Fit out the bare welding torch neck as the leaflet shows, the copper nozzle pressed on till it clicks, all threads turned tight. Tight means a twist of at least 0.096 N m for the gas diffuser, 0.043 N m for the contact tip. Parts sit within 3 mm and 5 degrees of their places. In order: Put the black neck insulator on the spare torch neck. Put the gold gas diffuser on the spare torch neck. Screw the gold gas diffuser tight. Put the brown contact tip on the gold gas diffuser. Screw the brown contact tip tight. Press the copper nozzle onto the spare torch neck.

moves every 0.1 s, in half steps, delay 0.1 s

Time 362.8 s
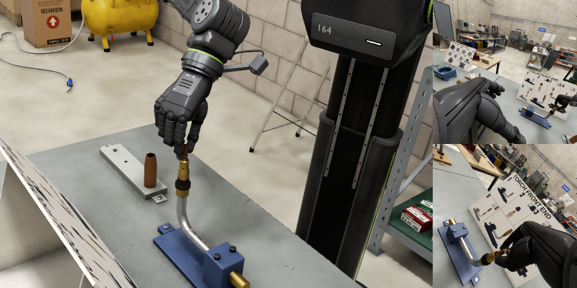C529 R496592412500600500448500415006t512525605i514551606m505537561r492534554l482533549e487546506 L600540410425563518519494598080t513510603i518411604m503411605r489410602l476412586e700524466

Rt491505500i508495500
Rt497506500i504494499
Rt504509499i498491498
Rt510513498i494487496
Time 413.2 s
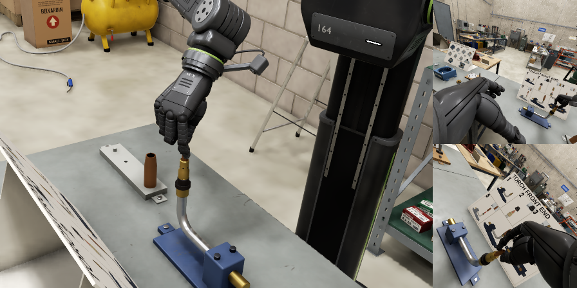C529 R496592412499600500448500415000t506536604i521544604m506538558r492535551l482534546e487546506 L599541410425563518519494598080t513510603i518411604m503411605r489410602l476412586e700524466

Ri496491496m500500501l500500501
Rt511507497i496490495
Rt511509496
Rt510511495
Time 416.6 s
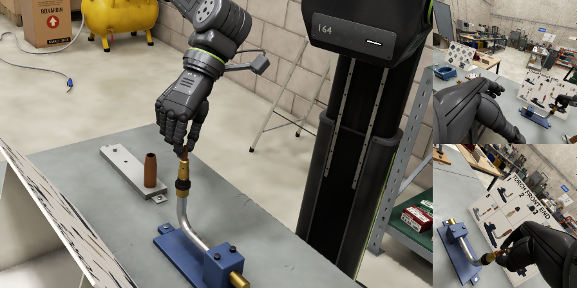C529 R496592412499600500448499415004t512528604i515552605m506538559r492535552l482534547e487546506 L600541410425563518519494598080t513510603i518411604m503411605r489410602l476412586e700524466

Rt495506500i505494500
Rt503509499i499492498
Rt510512498i495488496
Rt512513497i494486495
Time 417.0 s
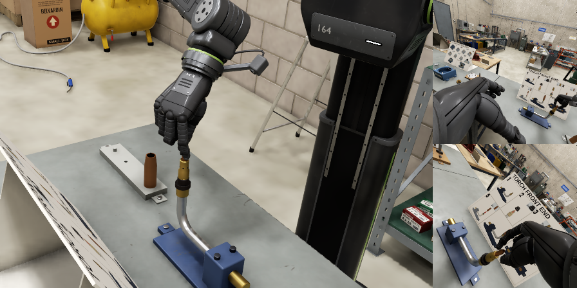C529 R496592412499600500448500415000t506535604i521545604m506538559r492535552l482534547e487546506 L599541410425563518519494598080t513510603i518411604m503411605r489410602l476412586e700524466

Rt511506499i496491497
Rt512507498i499492497
Rt512508497i502493497
Rt510510496i500489495
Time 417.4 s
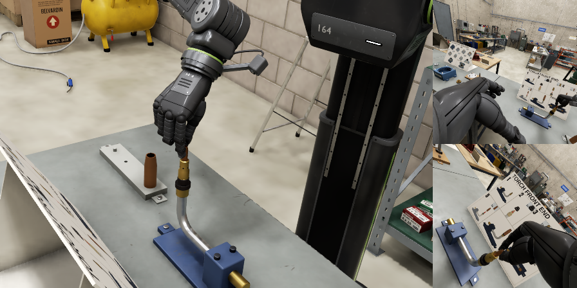C529 R495592412499600500447499415000t509536604i517546606m506538559r492535552l482534547e487546506 L599540410425563518519494598080t513510603i518411604m503411605r489410602l476412586e700524466

Rt509511495i499487494
Ri499486493
Rt508512494i500486493
hold
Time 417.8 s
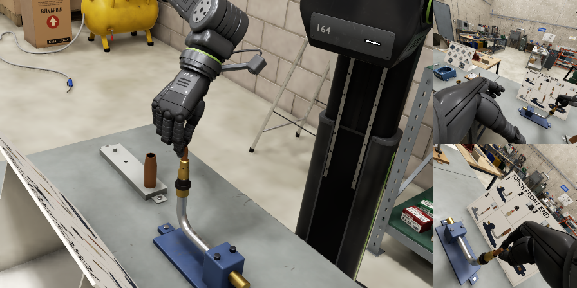C529 R494592413499600500447500415000t511537603i514545604m506538559r492535552l482534547e486546506 L599540410425563518519494598080t513510603i518411604m503411605r489410602l476412586e700524466

Rt507512495
Rt503493501i500504501
Rt503490501i499507501
hold
Rt499495501i502504500
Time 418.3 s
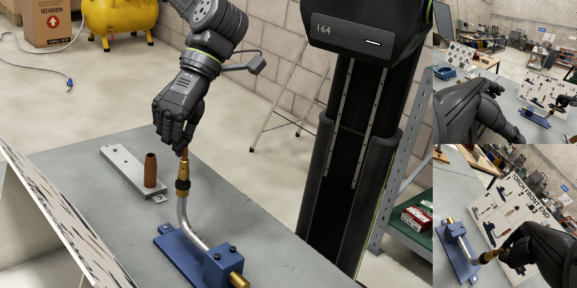C529 R495592412499600500447500415000t511532603i514548605m506538559r492535552l482534547e487546506 L599540410425563518519494598080t513510603i518411604m503411605r489410602l476412586e700524466

Rt493500500i506500500
Rt490504500i508497500
Rt493506500i507495500
Rt500508500i502493499
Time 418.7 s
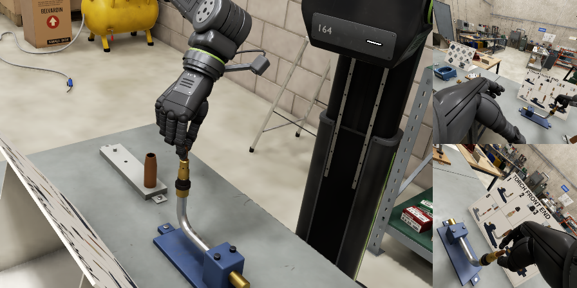C529 R496592412499600500448500415003t506528604i519550605m506538559r492535552l482534547e487546506 L600541410425563518519494598080t513510603i518411604m503411605r489410602l476412586e700524466

Rt508511499i497489497
Rt512513497i494486495
Rt512507498i495490496
Rt512507498i497491496
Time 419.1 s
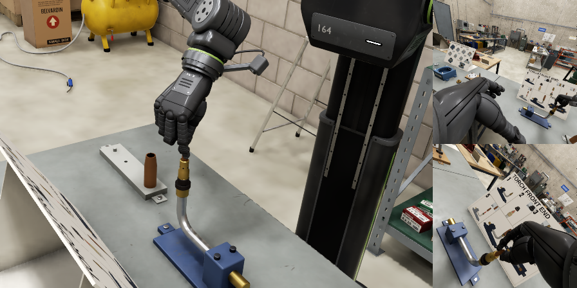C529 R496592412499600500448500415000t507536604i519545605m506538559r492535552l482534547e487546506 L600541410425563518519494598080t513510603i518411604m503411605r489410602l476412586e700524466

Ri500492497
Rt511509497
Rt510510496i500490496
Ri499488495
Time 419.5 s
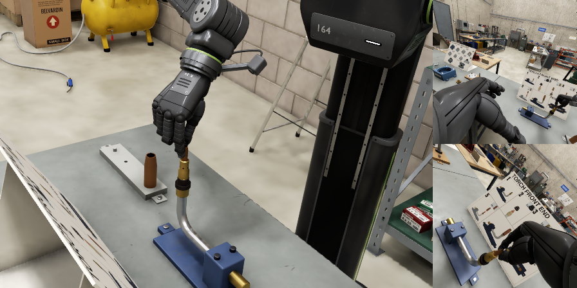C529 R495592412499600500447499415000t510535604i517546605m506538559r492535552l482534547e487546506 L599540410425563518519494598080t513510603i518411604m503411605r489410602l476412586e700524466

Rt508510495i499488494
Rt508511495
hold
Rt504511496i502489495
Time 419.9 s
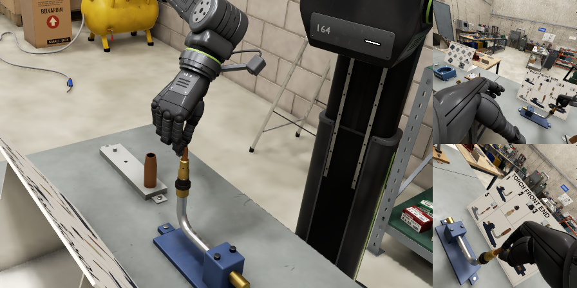C529 R494592413499600500447500415000t511536603i514545604m506538559r492535552l482534547e486546506 L599540410425563518519494598080t513510603i518411604m503411605r489410602l476412586e700524466

Rt502503499i502496498
Rt499493501i502504500
Rt499491501i502506500
Rt500492501
Rt502496500i500503500
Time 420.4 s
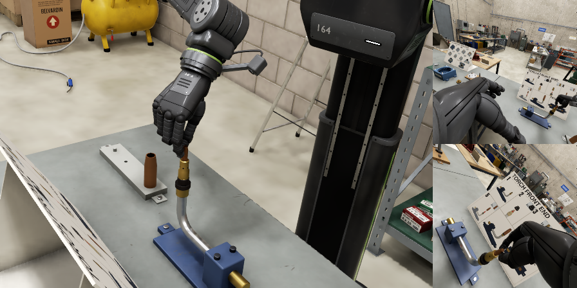C529 R495592412499600500448500415000t509531604i516549604m506538559r492535552l482534547e487546506 L599540410425563518519494598080t513510603i518411604m503411605r489410602l476412586e700524466

Rt502498500i498501500
Rt502499500
Rt499500500i500500501
Rt501500500i499500501m500499503r500499502l500500501
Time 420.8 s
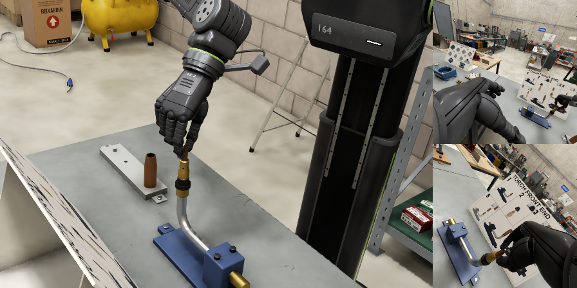C529 R496592412499600500448500415005t511527604i514552604m506538559r492535552l482534547e487546506 L599541410425563518519494598080t513510603i518411604m503411605r489410602l476412586e700524466

Rt502500501r500499503
Rt502498500i498501500m500499503l500500501
R499500502501498498500l501499502
hold
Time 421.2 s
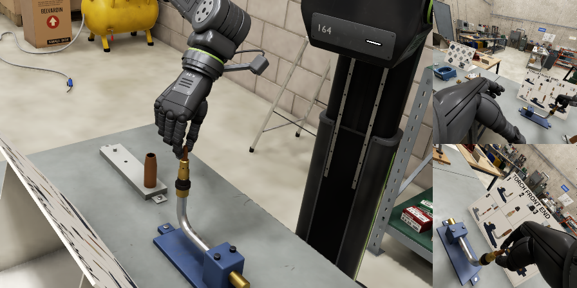C529 R496592412499600500448500415006t512526604i513552605m506536562r492534555l482534548e487546506 L600541410425563518519494598080t513510603i518411604m503411605r489410602l476412586e700524466

Rr500500501
hold
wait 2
Rt500501500i500498500
Rt500504500i500496500
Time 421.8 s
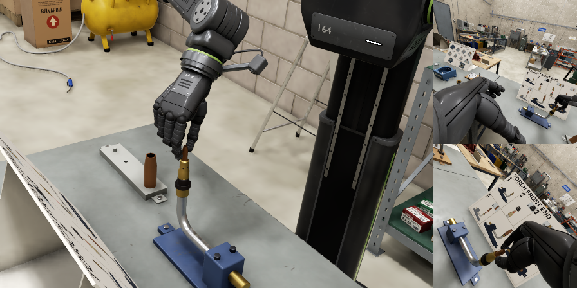C529 R496592412500600500448500414007t512525604i513552605m506536562r492534556l483533550e487546506 L600541410425563518519494598080t513510603i518411604m503411605r489410602l476412586e700524466

Ri500496500
Rt500504500i500495500
Rt500504500i500495500
Rt500499500i500495500
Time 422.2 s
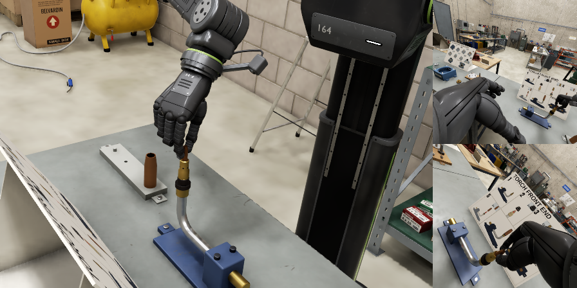C529 R495592412500600500448500414001t512529604i513548606m506536562r492534556l483533550e487546506 L599541410425563518519494598080t513510603i518411604m503411605r489410602l476412586e700524466

Rt501503499i501495498r500500499
Rt501509497i502490496m500500498r500500498l500500498
R501500504t502515494i503486493m500500497r500500497
hold
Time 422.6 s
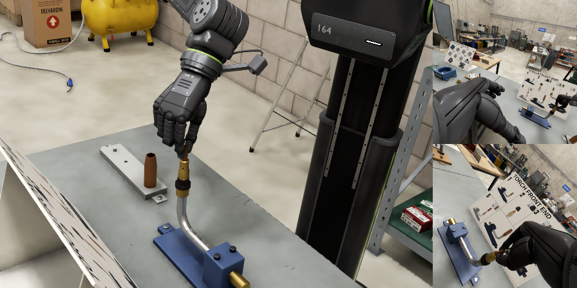C529 R495592412500600500448500414000t513529604i514546605m506536561r492534554l482533549e487546506 L599541410425563518519494598080t513510603i518411604m503411605r489410602l476412586e700524466

Rt502515495i502486494m500500497r500500498l500500498
Rt502513496m500500497r500500498
Rr500500498l501500498
Rm500500497r500500498l501501498
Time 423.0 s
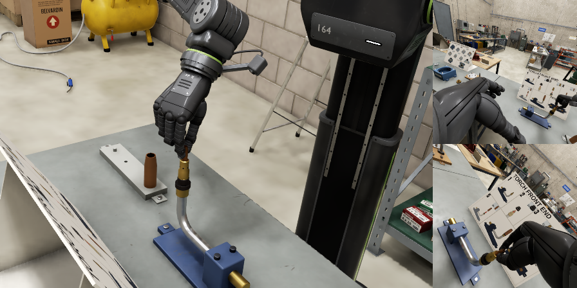C529 R495593412500600500448500414000t512531604i514547605m506536557r492534551l483533546e487546506 L599541410425563518519494598080t513510603i518411604m503411605r489410602l476412586e700524466

hold
Rm500500497r500500498l500500498
hold
hold
Rm500501499r499501499l500501499
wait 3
Rr500501499l500501499
hold
hold
Rt501509497i501491497m500500501r500499501l500499501
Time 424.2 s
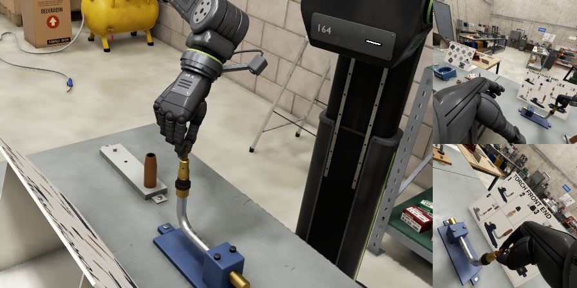C529 R495593412500600500448500414000t512530604i514547605m506538553r492535548l482535543e487546506 L599541410425563518519494598080t513510603i518411604m503411605r489410602l476412586e700524466

Rt500497500i501503500m500500502r500499502l500499502
Rt499495500i501504500r500499503
Rt496497500i504503500m500500502l501500502
Rt493500500i506500500m500500502r500500502
Rt492504500i508497500
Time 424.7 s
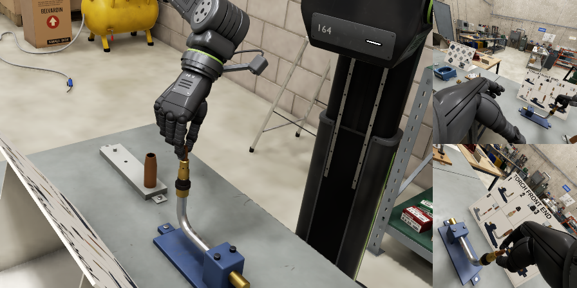C529 R496592412500600500448500414005t510527604i516550605m506537556r492534550l482534545e487546506 L600541410425563518519494598080t513510603i518411604m503411605r489410602l476412586e700524466

Rt494505500i505495500m500500502r500500502l500500501
Rt501508500i500493499
Rt508511498i495488496
Rt512513497i494485495
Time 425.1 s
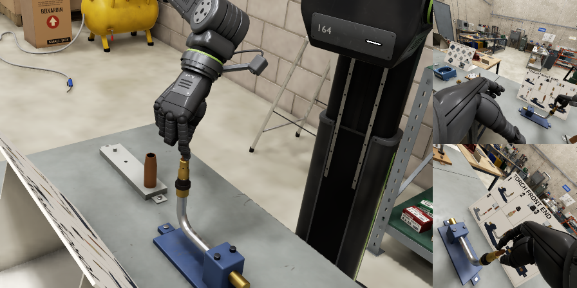C529 R496593412500600500448500414000t506535604i521544605m506537558r492534552l482534546e487546506 L599541410425563518519494598080t513510603i518411604m503411605r489410602l476412586e700524466

Rt513507498i496490496l500500501
Ri499492497m500500501
Rt513508497r500500501
Rt512510496i499489495
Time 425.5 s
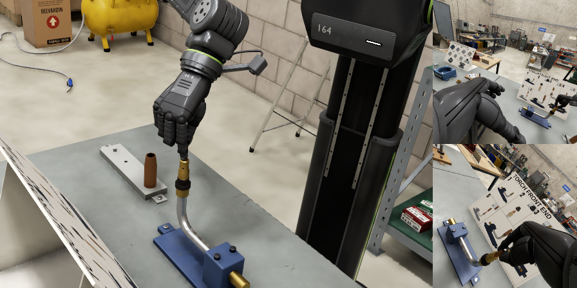C529 R495592412500600500448500414000t508534604i518545606m506537558r492534553l482534547e487546506 L599541410425563518519494598080t513510603i518411604m503411605r489410602l476412586e700524466

Rt511511495i498487493
Rt510511495i498485493
Rt510512495
Ri499485493
Rt509512495
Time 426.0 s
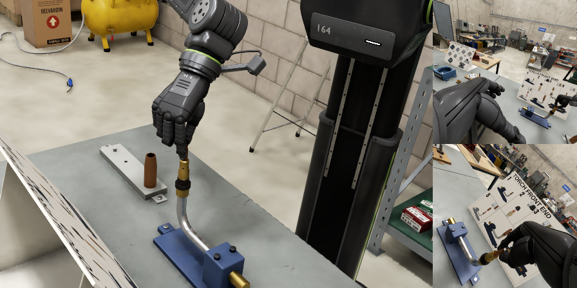C529 R495593412500600500448500414000t509535603i518545606m506537559r492534553l482534547e487546506 L599541410425563518519494598080t513510603i518411604m503411605r489410602l476412586e700524466

Rt505495501i496502500
Rt505491501i500506500
Rt504491501i499506500
Rt500495500i501504500
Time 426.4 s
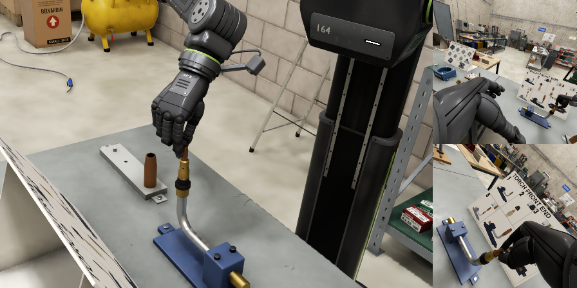C529 R495593412500600500448500414000t511531604i513548605m506537559r492534553l482534547e487546506 L599540410425563518519494598080t513510603i518411604m503411605r489410602l476412586e700524466

Rt494499500i505500500
Rt491503500i509497500
Rt491505500i508495500
Rt497507500i503494500
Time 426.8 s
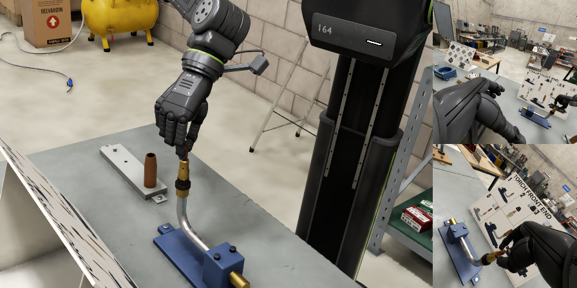C529 R496593412500600500448500414003t506528604i520549605m506538559r492534553l482534547e487546506 L600541410425563518519494598080t513510603i518411604m503411605r489410602l476412586e700524466

Rt505510499i497490498
Rt511513497i494486495
Rt513508498i495489496
Ri497491496
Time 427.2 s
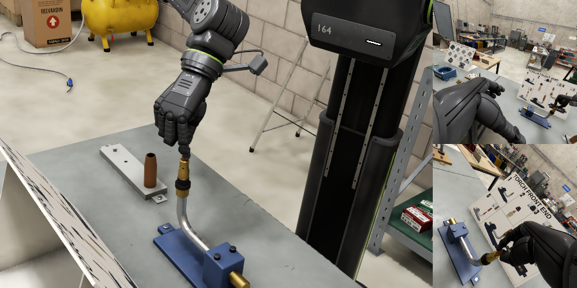C529 R496593412500600500448500414000t507536604i520544605m506538559r492534553l482534547e487546506 L600541410425563518519494598080t513510603i518411604m503411605r489410602l476412586e700524466

Rt512507498
Rt511508497i499490495
Rt511510496i499488495
Rt510511495i498486494
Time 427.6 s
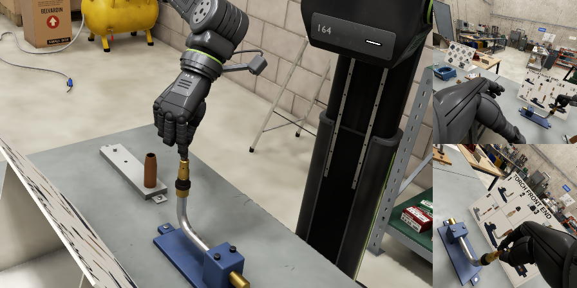C529 R495593412500600500448500414000t508535604i518545606m506538559r492534553l482534547e487546506 L599541410425563518519494598080t513510603i518411604m503411605r489410602l476412586e700524466

Ri498485493
Rt510512495
Ri502485494
Rt504495501i500502500
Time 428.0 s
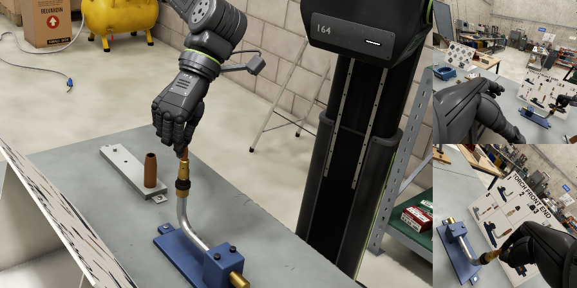C529 R495593412500600500448500415000t510536603i514544605m506538559r492534553l482534547e486546506 L599540410425563518519494598080t513510603i518411604m503411605r489410602l476412586e700524466

Rt503492501i499505500
Rt503490501i499507500
Rt501494500i500504500
Rt496498500i504502500
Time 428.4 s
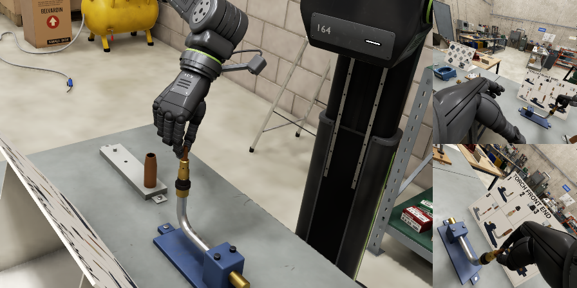C529 R495593412500600500448500414002t513529604i513549605m506538559r492534553l482534547e487546506 L599540410425563518519494598080t513510603i518411604m503411605r489410602l476412586e700524466

Rt492502500i508498500
Rt491505500i509496500
Rt494506500i505494500
Rt502508499i499492498
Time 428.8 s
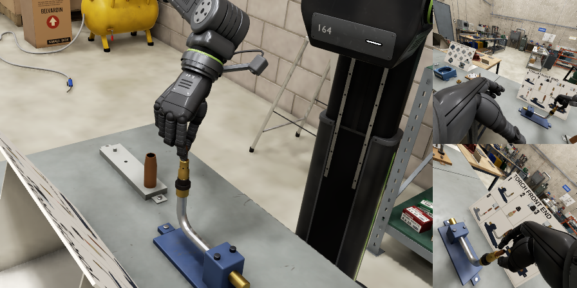C529 R495593412500600500448500414001t505529604i522548605m506538559r492534553l482534547e487546506 L599541410425563518519494598080t513510603i518411604m503411605r489410602l476412586e700524466

Rt509512498i495487496
Rt512513497i494486495
Rt512507499i496490497
Rt511507498i498491496
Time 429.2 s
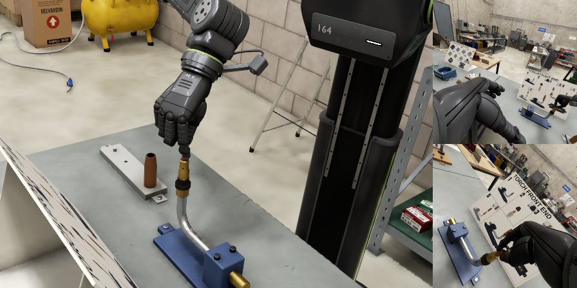C529 R496592412500600500448500414000t507535604i518544605m506538559r492534553l482534547e487546506 L600541410425563518519494598080t513510603i518411604m503411605r489410602l476412586e700524466

Rt512508497i501492497
Rt511510496i499489495
Rt510511495i499487494
Rt509511495i500486493
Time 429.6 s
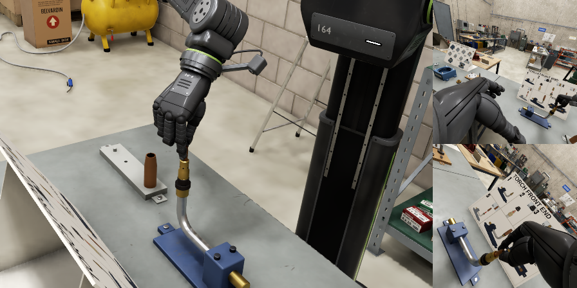C529 R495592412500600500448500414000t509535604i516546606m506538559r492534553l482534547e487546506 L599540410425563518519494598080t513510603i518411604m503411605r489410602l476412586e700524466

Rt508512495i501486494
Rt508512495i502486494
hold
Rt503493501i499503500
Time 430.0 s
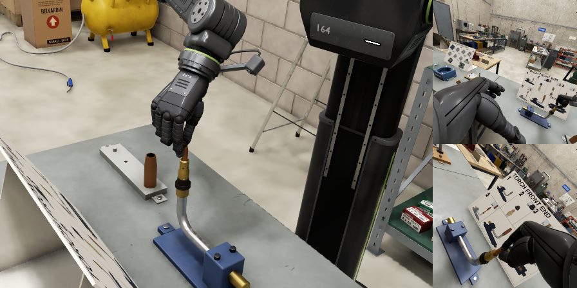C529 R494593413500600500448500415000t511536603i515545605m506538559r492534553l482534547e486546506 L599540410425563518519494598080t513510603i518411604m503411605r489410602l476412586e700524466

Rt503490501i498506500
Ri498506500
Rt499495500i501504500
Rt493500500i506500500
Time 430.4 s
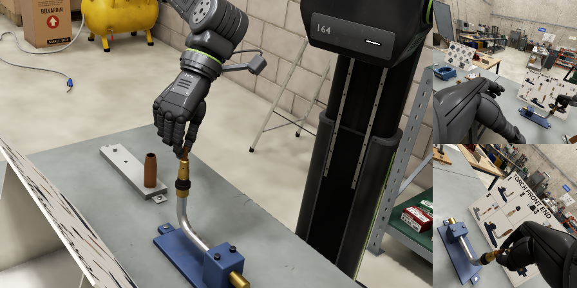C529 R496592412500600500448500414003t513528604i514550605m506538559r492534553l482534547e487546506 L600540410425563518519494598080t513510603i518411604m503411605r489410602l476412586e700524466

Rt490503500i509497500
Rt492505500i508495500
Rt499507500i502493499
Rt507511499i496489497
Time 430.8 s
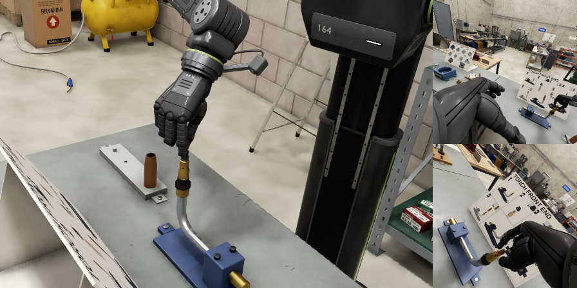C529 R495593412500600500448500414000t503530604i523547605m506538559r492534553l482534547e487546506 L599541410425563518519494598080t513510603i518411604m503411605r489410602l476412586e700524466

Rt512513497i494485495
Rt513507498i495490496
Rt511506498i496490496
Rt511507497i496490495
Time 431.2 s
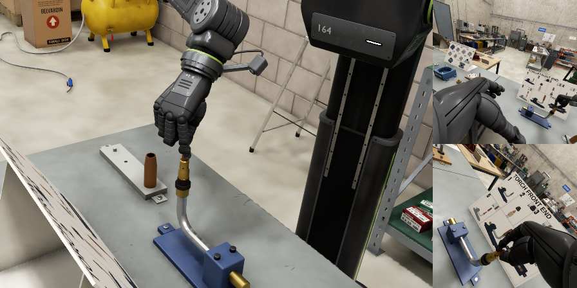C529 R495593412500600500448500414000t508535604i521543605m506538559r492534553l482534547e487546506 L600541410425563518519494598080t513510603i518411604m503411605r489410602l476412586e700524466

Rt511509497
Rt511510496i498488494
Rt511511495
Rt510512495i497487494
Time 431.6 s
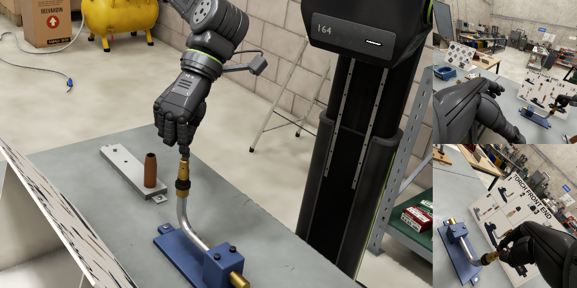C529 R495593412500600500448500414000t508536603i522543605m506538559r492534553l482534547e487546506 L599541410425563518519494598080t513510603i518411604m503411605r489410602l476412586e700524466

Rt510512495i495487494
hold
Rt506494501i492503500
Rt507492501i498504499
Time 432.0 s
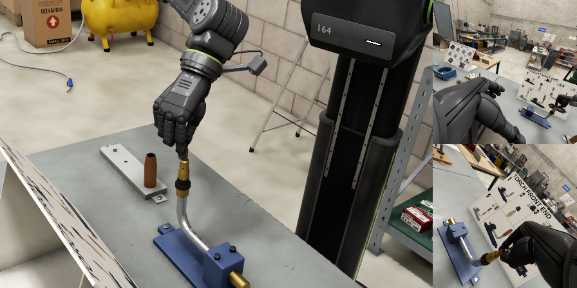C529 R495593412500600500448500414000t508534603i514545605m506538559r492534553l482534547e487546506 L599541409425563518519494598080t513510603i518411604m503411605r489410602l476412586e700524466

Rt506491501i500506500
Rt502495501i501504500
Rt495498500i505501500
Rt491502500i508498500
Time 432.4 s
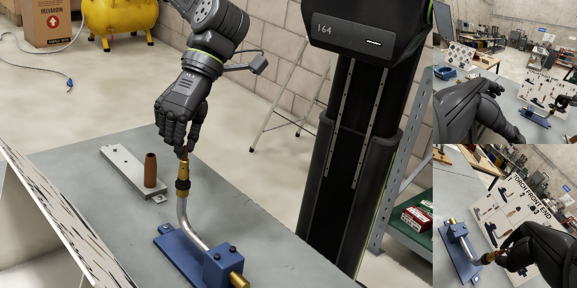C529 R496592412500600500448500414005t513526604i514551605m506538559r492534553l482534547e487546506 L600540410425563518519494598080t513510603i518411604m503411605r489410602l476412586e700524466

Rt491505500i508496500
Rt496507500i504494500
Rt503510499i498491498
Rt510513497i494486495
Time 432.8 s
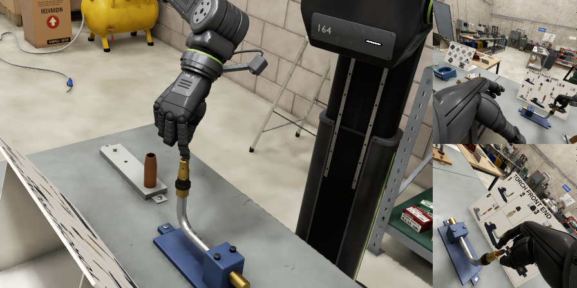C529 R495593412500600500448500414000t505533604i522545605m506538559r492534553l482534547e487546506 L599541410425563518519494598080t513510603i518411604m503411605r489410602l476412586e700524466

Rt512513496i495486494
Rt512506499i497491497
Rt512506498i497490496
Rt511508497i495489494
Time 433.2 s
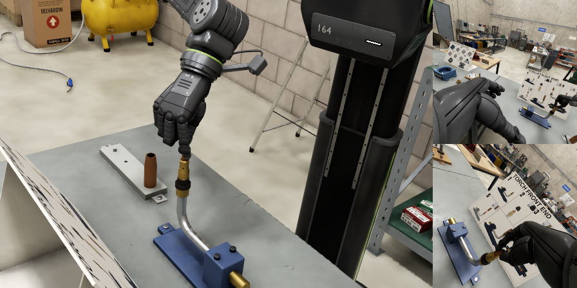C529 R495592412500600500448500414000t508535604i520544606m506538559r492534553l482534547e487546506 L599540410425563518519494598080t513510603i518411604m503411605r489410602l476412586e700524466

Rt510509496
Rt510510495i496487493
Rt509511495i494488494
hold
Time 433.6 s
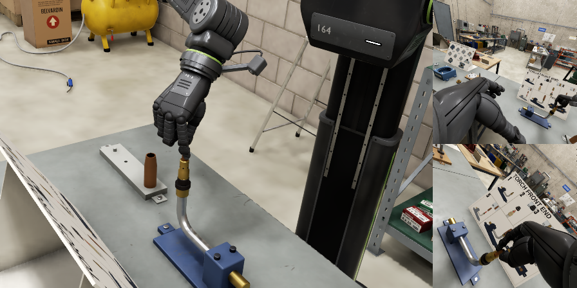C529 R495593412500600500448500414000t508535603i519544605m506538559r492534553l482534547e487546506 L599541410425563518519494598080t513510603i518411604m503411605r489410602l476412586e700524466

Rt510512495
Rt510513495i501485494
Rt506507497i500489495
Rt506497500i499499499
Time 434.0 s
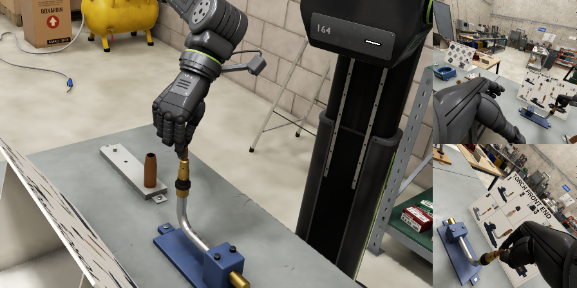C529 R495593412500600500448500414000t509535603i514545605m506538559r492534553l482534547e487546506 L599540410425563518519494598080t513510603i518411604m503411605r489410602l476412586e700524466

Rt505490501i499506500
hold
hold
Rt500498500i501502500
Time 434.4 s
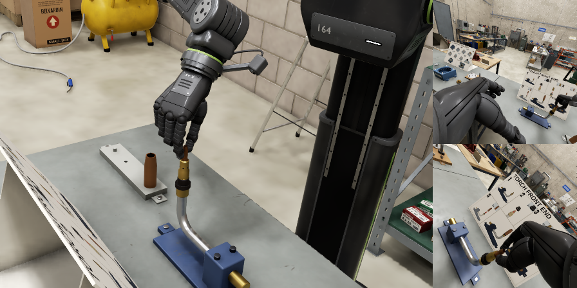C529 R496592412500600500448500414005t513526604i513550605m506538559r492534553l482534547e487546506 L600540410425563518519494598080t513510603i518411604m503411605r489410602l476412586e700524466

hold
Rt500501500i499500500
Ri499500500m500500502r500500501l500500501
Rt500501501i499501500r500500502
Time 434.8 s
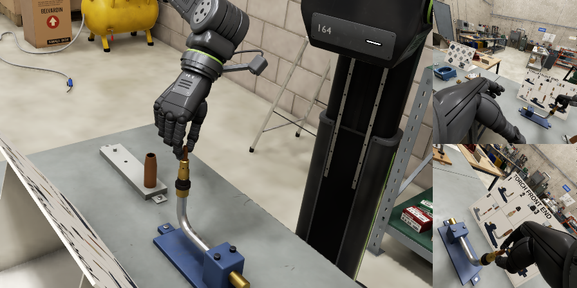C529 R495593412500600500448500414006t513526604i513551605m506537559r492534553l482534547e487546506 L599541410425563518519494598080t513510603i518411604m503411605r489410602l476412586e700524466

Rl500500501
Rt500499501i500502500m499500501
hold
R501498504m500500501l500499501
Rm500499501l501499502
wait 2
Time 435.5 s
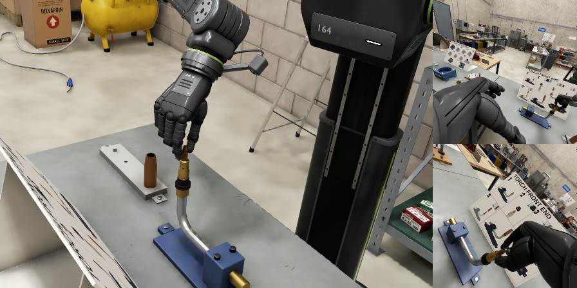C529 R496592412500600500448500414007t513526605i513553605m505537562r492534555l482533549e487546506 L599541410425563518519494598080t513510603i518411604m503411605r489410602l476412586e700524466

R499498502t500503500i500498500
Rt499506500i500496500
Ri500496500
Rt500506500i501495500
